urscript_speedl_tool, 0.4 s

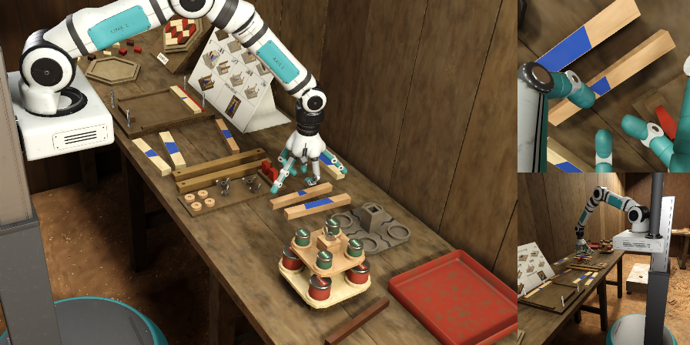R 169 955 1399, 0 100 0, -47 0 88, 36, tips 0 -26 133, 113 -37 129, 15 21 133, -15 21 132, -112 -37 129. Base. Camera 1827, 3 56 83, 100 -5 0

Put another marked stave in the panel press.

speedl(in_tool([-0.006, -0.046, 0.007, 0.00, 0.01, -0.06]), a=5)
rq_move(197)
set_thumb([0.000, 0.000, 0.000])
set_index([0.000, 0.000, 0.000])
set_middle([0.000, 0.000, 0.000])
set_ring([0.000, 0.000, 0.000])
set_little([0.000, 0.000, 0.000])
set_base([0.000, 0.000, 0.000])
